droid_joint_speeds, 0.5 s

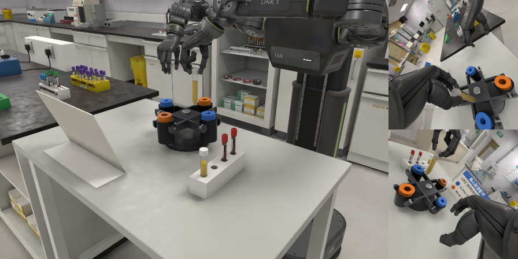R joints 122 77 -117 124 82 -55 26, 471 -265 1000, 2 0 -100, 91 41 2, 53, tips 13 6 105, 20 72 105, 6 72 105, -9 34 55, -18 33 50. L joints 106 20 -97 88 99 -53 9, 541 -61 1041, 1 1 -100, -50 87 0, 15, tips 14 -24 105, 20 -52 105, 6 -52 105, -8 -34 51, -18 -34 46. Torso joints 674. Base. Camera 1102 586 1241, -59 -69 -41, -75 66 -1

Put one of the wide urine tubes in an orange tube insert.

[-0.01, 0.21, 0.02, 0.07, 0.02, -0.05, -0.17, 0.33, 0.000, 0.000, 0.000, 0.000, 0.000, 0.000, 0.000, 0.000, 0.000, 0.000, 0.000, 0.000, 0.000, 0.000, 0.000, 0.13, -0.13, -0.05, 0.35, -0.22, 0.07, 0.58, 1.00, 0.000, 0.000, 0.000, 0.000, 0.000, 0.000, 0.000, 0.000, 0.000, 0.000, 0.000, 0.000, 0.000, 0.000, 0.000, -0.002, 0.000, 0.000, 0.000]
